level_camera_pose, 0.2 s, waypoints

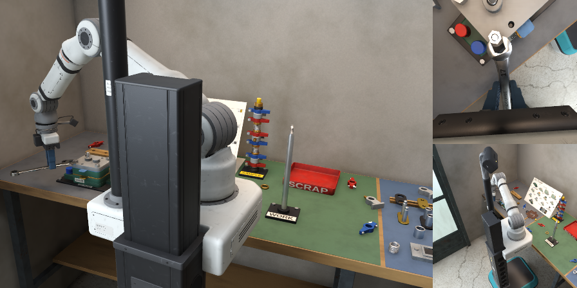R -555 561 1247, -1 100 -1, 56 0 -83, 18. Base. Camera 1459, 1 35 94, 100 -3 0
R361640562499600499556500417018 B500500500

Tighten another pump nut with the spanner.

R363640564499600499556500417000
